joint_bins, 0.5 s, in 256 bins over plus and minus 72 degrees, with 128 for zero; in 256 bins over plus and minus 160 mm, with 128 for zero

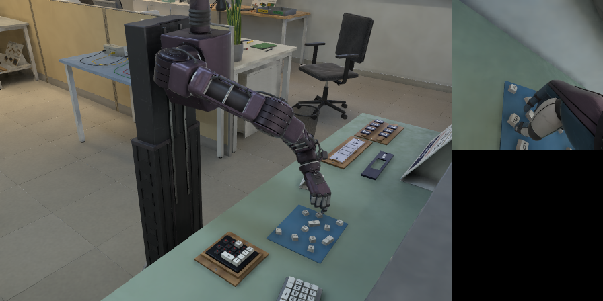R joints 77 -2 -127 83 49 -81 140, 478 25 799, 3 -2 -100, 81 -58 3, 12, tips 13 22 105, 13 56 106, 6 37 63, -8 33 55, -18 33 50. Torso joints 711. Base. Camera 735 -940 1502, -47 75 -47, 85 53 1

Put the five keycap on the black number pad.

124 127 127 123 125 130 127 43 128 128 128 128 128 128 128 128 128 128 128 128 128 128 128 128 128 128 128
